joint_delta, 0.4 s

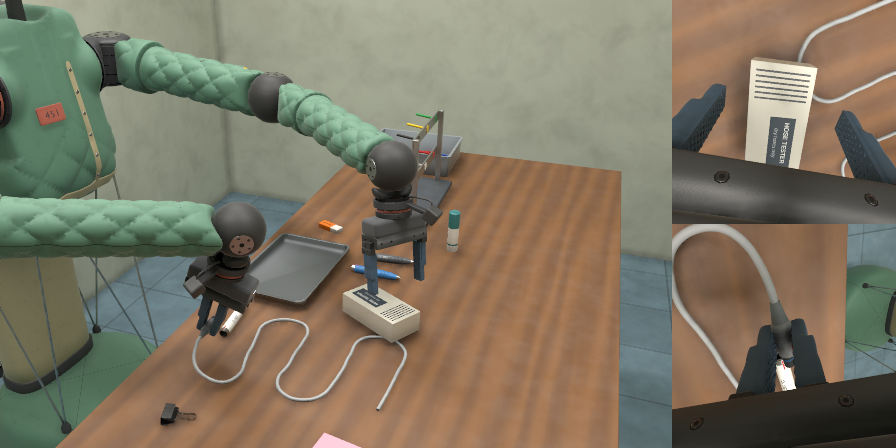R joints 91 48 -99 90 -80 98 -59, 793 -341 865, -34 -6 -94, -92 -17 34, 14. L joints 87 -1 -84 38 85 -79 9, 1060 -133 909, 13 -16 -98, -51 -86 7, 95. Torso joints 595. Camera 1408 -1086 1530, -39 80 -45, 90 44 -1

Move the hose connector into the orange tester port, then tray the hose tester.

R501500500501500501502486 L494475493459485506539500
